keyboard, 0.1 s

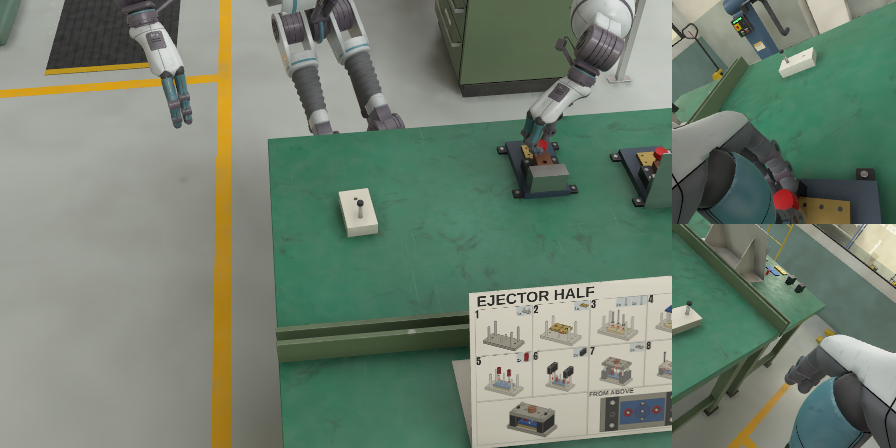R -378 1061 1406, 0 100 0, 39 0 -92, 119, tips 21 -14 152, 30 130 154, 6 130 155. L 456 1241 1449, 0 100 -1, 78 0 63, 18, tips 25 -37 153, 34 -75 154, 8 -77 154. Base. Camera 1326, -2 72 69, 100 2 0

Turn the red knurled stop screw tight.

L> e10 x15
